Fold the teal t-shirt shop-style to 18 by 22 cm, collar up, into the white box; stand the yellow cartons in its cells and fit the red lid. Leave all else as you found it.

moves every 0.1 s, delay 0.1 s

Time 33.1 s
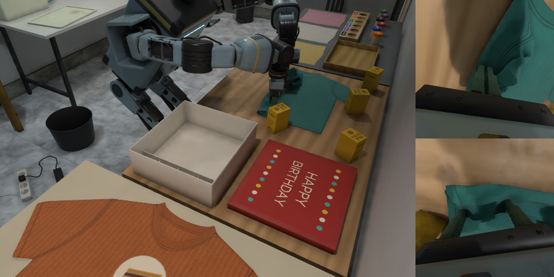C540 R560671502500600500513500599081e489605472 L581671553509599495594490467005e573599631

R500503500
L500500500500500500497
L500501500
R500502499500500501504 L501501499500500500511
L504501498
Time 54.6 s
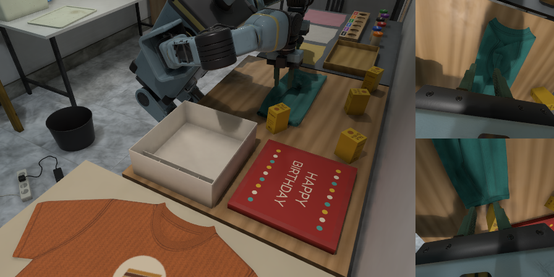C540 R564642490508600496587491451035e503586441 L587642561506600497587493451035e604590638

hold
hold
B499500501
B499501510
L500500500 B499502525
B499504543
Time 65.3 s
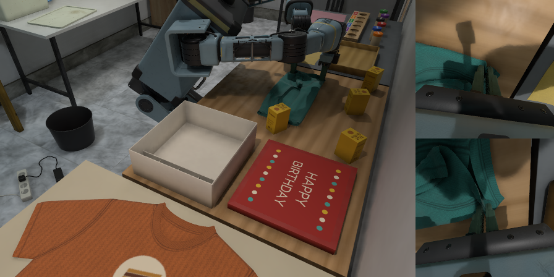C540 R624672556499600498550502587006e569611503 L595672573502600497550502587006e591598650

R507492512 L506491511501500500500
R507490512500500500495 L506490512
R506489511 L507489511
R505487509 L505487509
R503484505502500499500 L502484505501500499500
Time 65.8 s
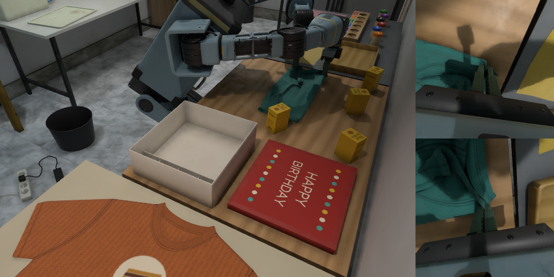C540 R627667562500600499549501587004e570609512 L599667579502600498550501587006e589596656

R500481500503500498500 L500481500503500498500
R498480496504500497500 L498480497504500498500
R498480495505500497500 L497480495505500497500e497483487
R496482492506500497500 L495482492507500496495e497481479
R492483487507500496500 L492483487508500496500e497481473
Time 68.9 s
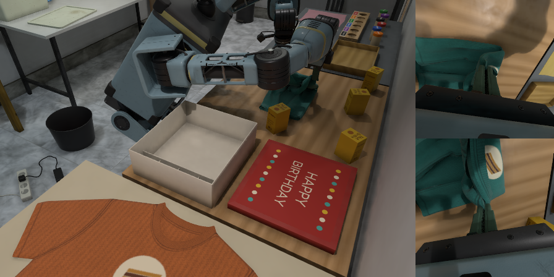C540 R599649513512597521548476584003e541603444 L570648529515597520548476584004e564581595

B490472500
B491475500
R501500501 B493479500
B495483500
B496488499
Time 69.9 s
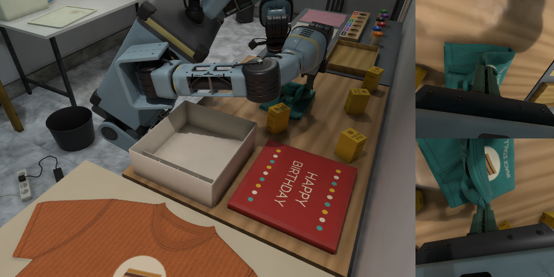C540 R591649500512597521548476584003e533603431 L563648516514597519548476584004e556581582

hold
hold
hold
R499502498501500500500 L499502498501500499500
R497504495503500499500 L497505495503500498500
R495507491506500498500 L495508491505500497500
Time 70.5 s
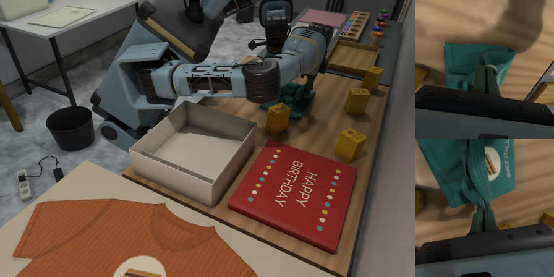C540 R590650499512597523548474584003e532604429 L562649515516596521548474584004e556581579

R493510488507500498500 L494510488506500496500
R493512487507499498500 L493512487506500496500
R493513488508499497500 L493513488507500496500
R494515489508500496500 L494515489507500496500
R494516490507500496500 L494516490506500496500
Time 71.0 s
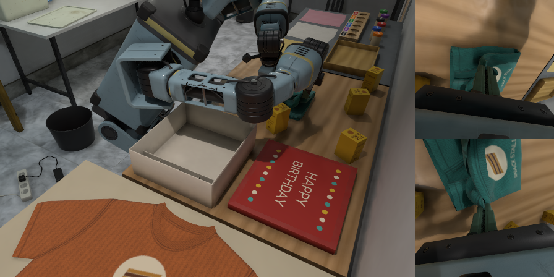C540 R587656492517592536546461580003e526612415 L558656509522592532546461580004e554583564

R495517492506500497500 L495517492506500496500
R496517493505500497500 L496517493505500497500
R497516494504500497500 L497516495504500498500
R498514496503500498500 L498513496503500498500e496504486
R499511498503500499500 L499511497502500498500
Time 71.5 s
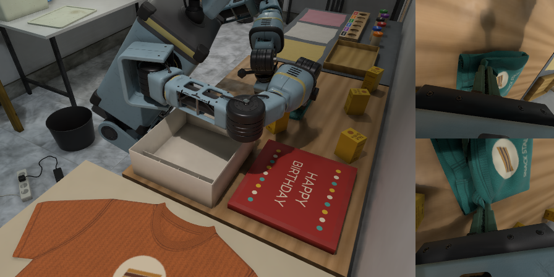C540 R585665489521587544544451576003e521619408 L556665505527587540544451576004e552587554

R499508498502500499514 L499508498501500499514
R499505498500500500505 L499506499500500500504
R499503498498500501500 L499503499499500501506
R499502498497500502497 L499502498498500502500
R499501498496500502510 L499501498496500502511
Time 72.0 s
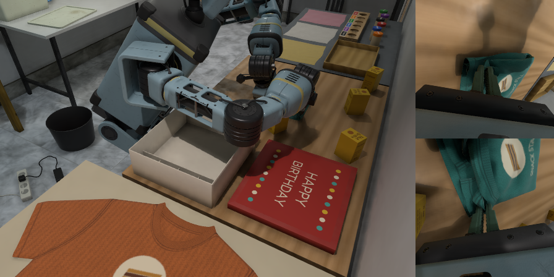C540 R584667488521588543544452576012e520620407 L556667504527588540544452576014e553588553

R499501497495500503500 L498501497494500503500
R498500496493500504500 L497501495493500504500
R496501494492500505500 L497501494492500505500
R496501493491500505500 L496501493491500505503
R496501492490500505500 L496500493491500505500
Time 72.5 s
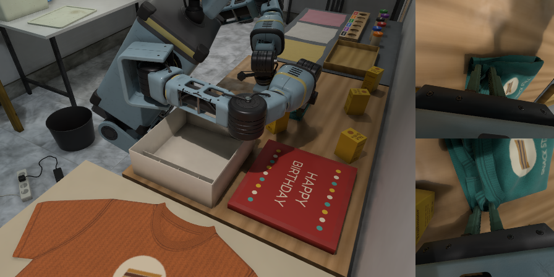C540 R583668485514594531547466582017e523617410 L554668501520594527547466582020e555590558

R495500493490500506503 L495500492491500506500
R495500493491500506500 L495501492490500506500
R496501492491500505500e505490508 L495501493491500505500
R496500492491500505500e505489509 L496500493492500505500e504503512
R496499492492500505500 L496500492491500505500e504503512
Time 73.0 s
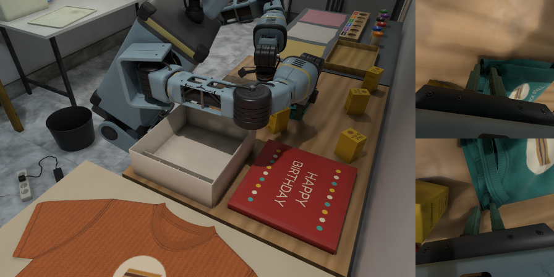C540 R580668481504599514549486586020e526612415 L552668497510599511549485586020e558592565

R496500493492500505500 L496500492492500505500
R496499494493500504500 L496499494493500504500
R496492495494500503500 L497492495494500503500
R497486496496500502500 L497486496496500502500
R500481500498500501500 L500481499498500501500
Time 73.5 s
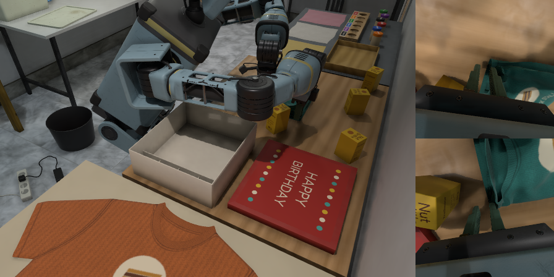C540 R578665478498600502550499587020e528608418 L550665494504600499550499587020e560593569

R502479503 L502479503
R503478506 L503479506
R504480507 L504480507
R504484507 L504483506e498490509
R503488505 L503488505e498492506
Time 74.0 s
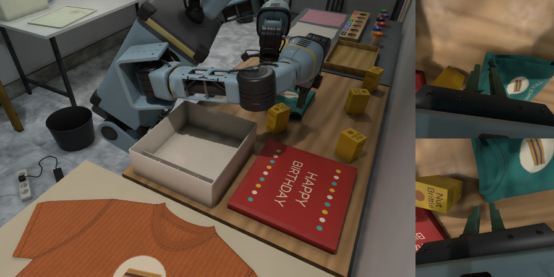C540 R580654480497600502550500587020e529603422 L551654497503600498550500587020e559589574

L502494503e499496504
R500499501 Le500500501
hold
R500500500
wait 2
R501502501500500501505 L501502502499500501497
R502504503500500501518 L503504506498500501492
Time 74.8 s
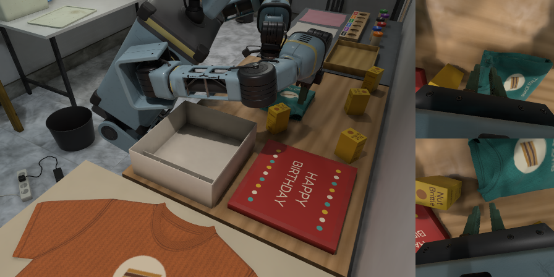C540 R580653481497600502550500587020e530602423 L552653497503600498550500587020e559588575

R503507505 L506507510497500502500
R504510507500500500512 L508510513496500502496
R504512508 L509512514496500503500
R505513508500500500505 L508513515496501503500
R504513506 L507513512496500502500e502507520
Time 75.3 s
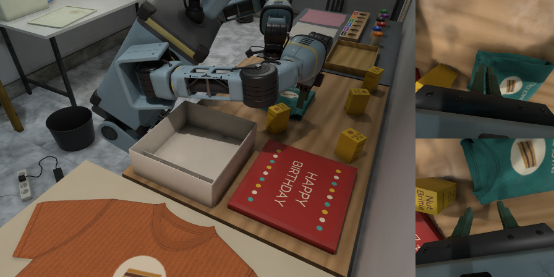C540 R582658484496600502550500587055e532605427 L556658504499600492550507586006e561594586

R503513505 L506513509498500501500e501505512
R502513503 L504513506
R501515502 L502515504500500500504
R500516501 L502515503500500500504
R500515501 L502515502500500500497
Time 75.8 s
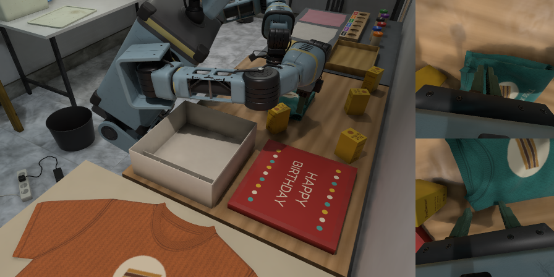C540 R583665486496600502550500587055e533609428 L558665508498599489550511586010e562598590

R500511501 L501512501
R500508501 L500509501
R500505500
hold
hold
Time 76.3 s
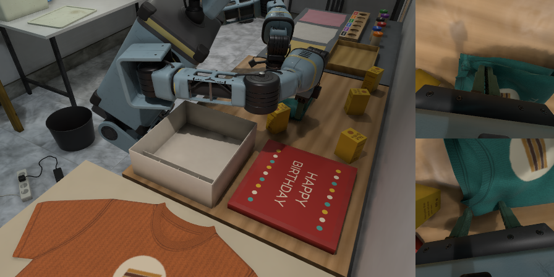C540 R583670487496600502550500587055e533611428 L558670508498599489550511586004e563600590

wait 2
L500501500
R500501500
L500501500
R500502500 L500501500
L500502500
L500501500500500500511
R500501500 L499500498
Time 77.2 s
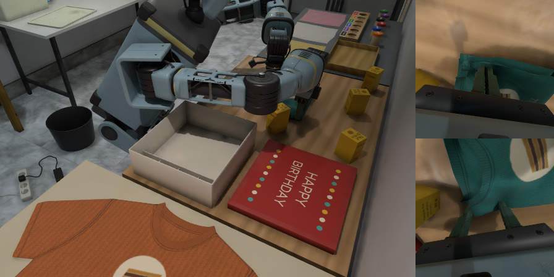C540 R583670487496600502550500587055e533612428 L558670508498599489550511586005e563600590

L498500496500500500514
R500502500 L498500495
L497500495500500500511
L497500495
L497501495500500500512
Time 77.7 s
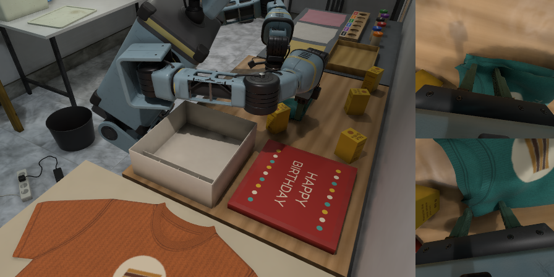C540 R583671487497600502550500587055e533612428 L557670506498599489550511586037e563600588

L497501494
L497501494500500500511
R500502500 L497501494
L497501495500500500511
L497501494
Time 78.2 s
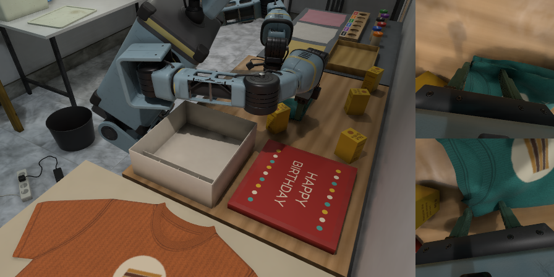C540 R583671487497600502550500587055e533612428 L555670503498599489550510586067e563600584

L497501495500500500511
L497501494
L497501495
L497501496499500501500
hold
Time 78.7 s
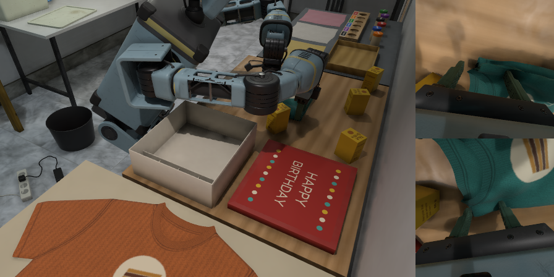C540 R583671487497600502550500587055e533612428 L554670500498599490550510586082e563600581

hold
R501496500499500500500 L501496501501500499492
R501491500 L502491503502499499481
R501492502 L503492506503499498500
R502497504 L505497509504500497493
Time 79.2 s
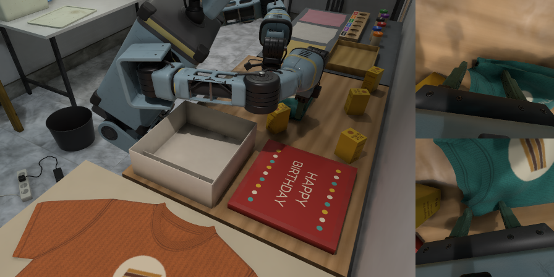C540 R583669487497600501550500587055e533610429 L554667501499600492549507587063e562598581

R502499504 L505500509504500498500
R502500503 L504501507503500499500
R501503502 L503503504502500499500
R500506501 L501506502
R500507500 L500508500
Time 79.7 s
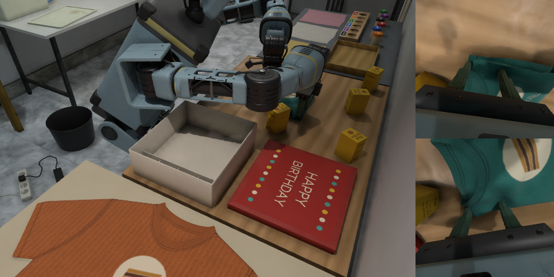C540 R584669489497600501550501587055e534611431 L556668505503600497550501587057e562597582

R500507500 L500508500
L500505500
L500502500
hold
hold
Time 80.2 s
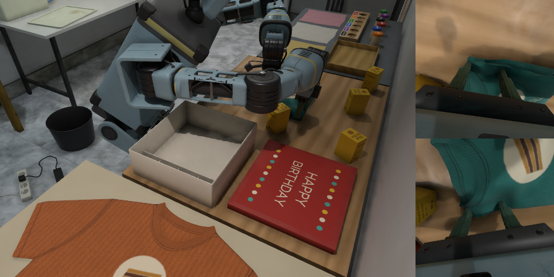C540 R584671489497600502550500587055e534612430 L556670505503600498550501587057e562598581

R500502499 L500502500
R500503499
L500502500
R500503500 L500503500
R500504500
hold
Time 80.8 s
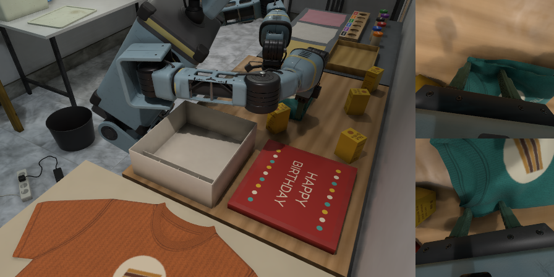C540 R584671489497600502550500587055e534612430 L556671505503600498550501587057e562599581

L500503500
hold
R500504499 L500503500500500500497
L500503500500500500509
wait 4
R500504499499501500495 L501503500500500501495
R501504500 L501503501
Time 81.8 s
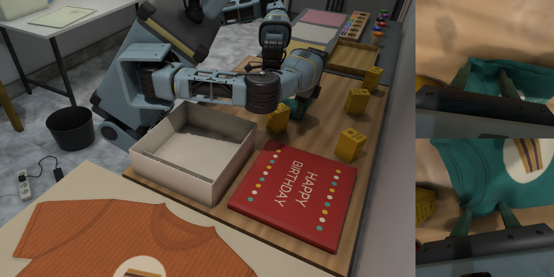C540 R584671489497600502550500587055e534612430 L556671505503600498550500587056e562599581

R501504501499500501490 L501503502500500500493
R501504501 L501503502
R501504501500500500494 L502503502500500501494
R501504502 L502503503
R502504502499500501494 L502503503500500500494
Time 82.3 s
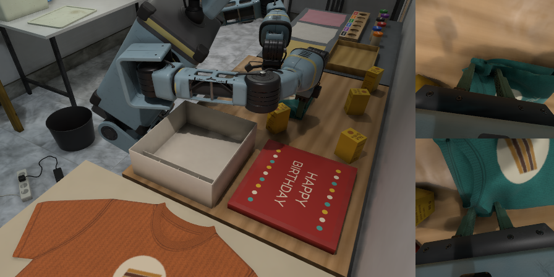C540 R585671490498600502550499587039e534612431 L556671505503600498550501587040e562599582

R502504502499500501500 L502504503
R501504502499500500494 L502504503500500500493
R501504502 L502503503
R502505502500500501494 L502504503500500501494
R502504502500500501500 L502504503
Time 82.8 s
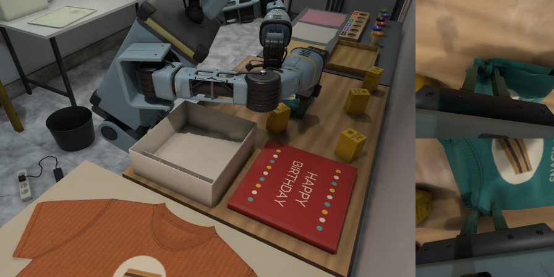C540 R585671491498600501550500587023e535612433 L557671507503600497550501587024e563599584

R502504502499500500494 L502504503501500500493
R502504502 L502503504501500500500
R502504502500500500493 L502504504501500500492
R502505503 L502504504
R502505503500500500494 L502504504501500500493
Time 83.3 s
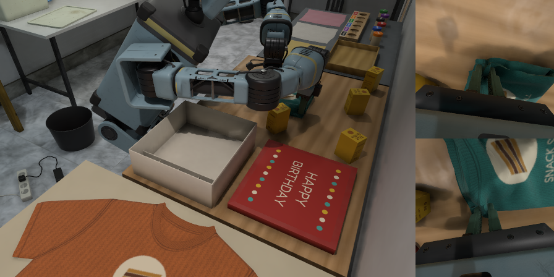C540 R586671492497600501550500587013e535612434 L558671508503600497550501587014e562599585

R502504503 L502504504
R502504502500500500495 L502504504500500501495
R502504502500500500495 L502504504500500501495
R502504503500500500495 L502504504501500500495
L502504503
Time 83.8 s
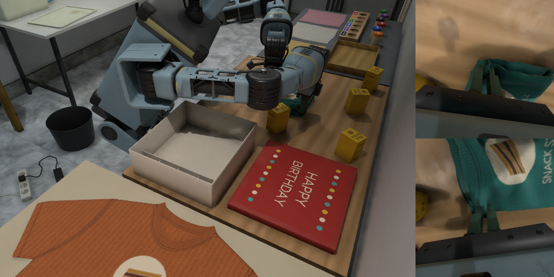C540 R587671493497600501550500587010e536612435 L558670509503600497550502587010e563599586

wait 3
L501503502
hold
hold
R502500501 L501500502
R502496502 L501496503
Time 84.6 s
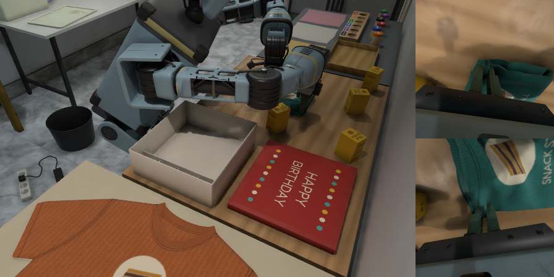C540 R587671493497600501550500587010e536612436 L559670509503600498550501587010e562599586

R502490502500501500500 L501491503
R502485502 L501487503501500500500
R502482504 L502484504
R503481505 L503482505
R504481506 L503481507
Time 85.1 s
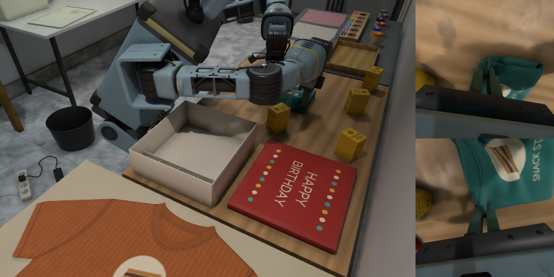C540 R588663495497600502550500586010e536608438 L560663511503600498550500587010e561595589

R504481506 L504481507
R503485506 L503484506e497491508
R502489504 L502489503e497491504
R501494502 L501495502
hold
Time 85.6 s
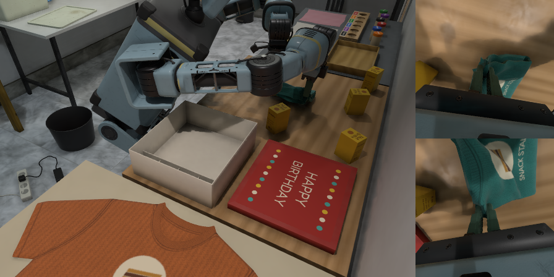C540 R589656498497600502550500586010e537605442 L561656514503600499550500587010e560591592

R501500500
hold
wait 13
R500499500 L500499500
R501496502 L502496502500501500500
R503492505500501501500 L504491505
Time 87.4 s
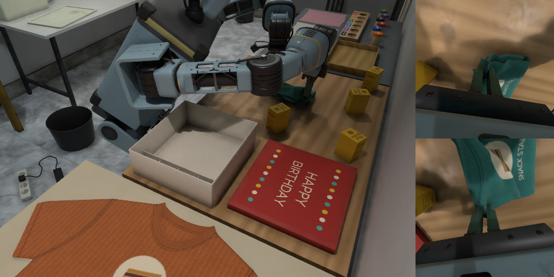C540 R590656498497600502550500586010e537605442 L561655514503600499550500587010e560591592

R505486508500502501500 L506485510499502500500
R506480510500503500500 L507481513499503500500
R506476511500504499500 L508477514500504501500
R506475510500504499500 L508474513501505500500
R505476506500504500500 L508475511500505500500
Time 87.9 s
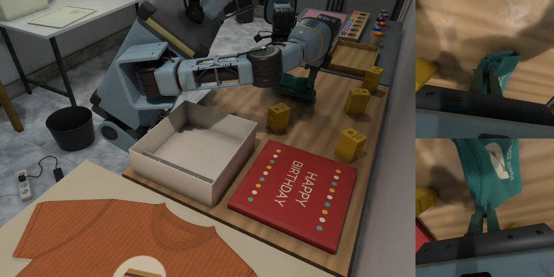C540 R592646503497600502555500584010e537600451 L565646520502600498554500584010e558588599

R503477504500505500500 L506478508500505500500
R500480500500507500500 L505481506500506500500e495490504
R498482497500508500500 L504482504501508500500e496491502
R498484494501510499500 L503484503501510500500
R497484494501511499500 L504484503501511499500
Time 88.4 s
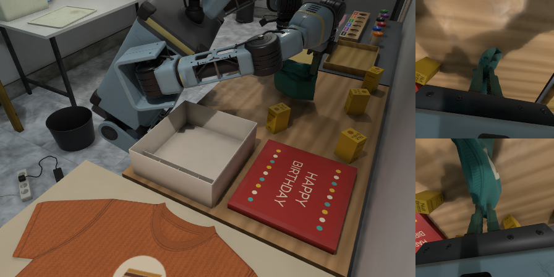C540 R593635503497600502564500577009e536594452 L568634524502600498564500577010e556585601

R496485494501512499500 L506485504501512498500
R495485494501514499500 L506485504501514499500
R495485493501514499500 L507486503501514499500
R495486493501514499500 L507486503501514498500
R495487494501514498500 L507486502501514498500
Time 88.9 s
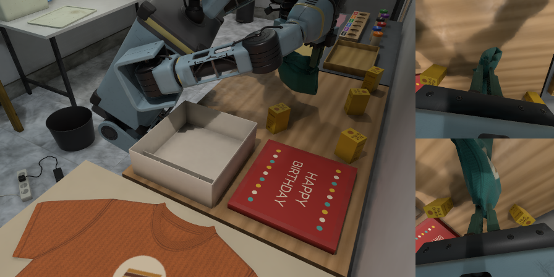C540 R591626500500600505580497559009e534590447 L571626526504600499580497559009e555583602

R494487495501514498500 L507487502501514498500
R494487494501513499500 L506487500501513498500e498495497
R493487492501513499500 L506487499501513499500e497493496
R491486490501514498500e491488485 L505487496501514499500
R490486488500515498500 L505486494501515498500
